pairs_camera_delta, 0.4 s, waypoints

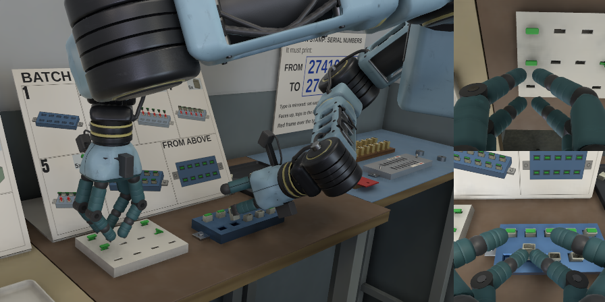R 18 86 893, -62 28 73, 73 -14 67, 37, tips 19 -26 111, 19 27 111, -19 7 128, -19 -9 129. L -177 114 754, -7 96 26, 72 -13 68, 5, tips 18 11 131, 19 -11 131, -19 -10 131, -19 10 131. Base. Camera 394, 8 -96 -27

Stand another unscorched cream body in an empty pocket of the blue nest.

R: position x=+1 y=+0 z=+2 grip=-1 thumb thumb_x=+0 thumb_y=+0 thumb_z=+0 index index_x=+0 index_y=-1 index_z=-1 middle middle_x=+0 middle_y=-4 middle_z=-2 ring ring_x=+0 ring_y=+5 ring_z=-2 | L: position x=+1 y=+0 z=+2 grip=-1 thumb thumb_x=+0 thumb_y=+0 thumb_z=+0 index index_x=+0 index_y=+0 index_z=+0 middle middle_x=+0 middle_y=+0 middle_z=+0 ring ring_x=+0 ring_y=+0 ring_z=+0 | base forward=+0 left=+0 turn_left=+0.0
